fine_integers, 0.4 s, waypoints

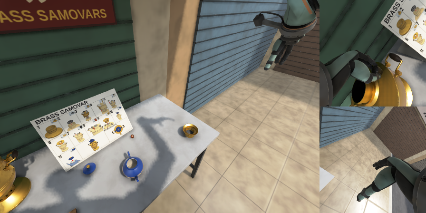R 519 -440 530, 1 0 -100, 50 -87 1, 81, tips 13 -10 103, 18 89 104, 3 90 105. L 433 589 244, -1 0 -100, -91 -41 1, 18, tips 13 -24 104, 20 -55 106, 6 -54 105. Base. Camera 131 -9 688, 77 -9 -63, -10 -99 1
51886,-43957,53034,30304,8113,79,8060,1262,-1036,10329,1783,8899,10428,340,8963,10528,43274,58901,24426,26343,-17024,-127,1773,1258,-2443,10430,1999,-5528,10565,561,-5423,10489,0,0,0

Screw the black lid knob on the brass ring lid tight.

51961,-43881,53027,30303,8118,83,8060,1258,-1031,10331,1784,8896,10429,337,8961,10529,43367,59152,24466,17968,-25725,-91,297,1431,-3991,9921,1846,-4592,10319,461,-4717,10185,-5,5,4
